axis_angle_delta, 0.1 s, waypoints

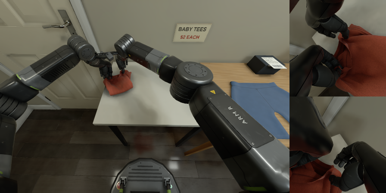R 680 154 825, 1 0 -100, 89 47 1, 27, tips 15 26 124, 21 68 125, 4 68 125, -13 69 122, -28 70 109. L 599 222 824, -20 4 -98, -96 20 21, 0, tips 15 -53 119, 19 -61 126, 4 -55 124, -13 -51 122, -28 -53 109. Base. Camera 169 4 1238, 59 1 -81, 1 -100 0

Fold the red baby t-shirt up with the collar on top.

right position: 0.0 -0.5 1.5; rotation: -0.38 0.84 0.38 0.4; gripper: 3.1; thumb: 0.0 -0.2 0.0; index: 0.0 0.2 0.0; middle: 0.0 0.2 0.0; ring: 0.0 0.1 0.0; little: 0.0 0.1 0.0
left position: 0.0 -0.1 0.0; rotation: -0.79 -0.61 -0.09 0.5; thumb: 0.5 -2.3 -1.5; index: 0.1 2.6 -1.1; middle: 0.1 0.9 -0.4; ring: 0.0 0.0 0.0; little: 0.0 0.0 0.0
base: 0.0 -0.1 0.1
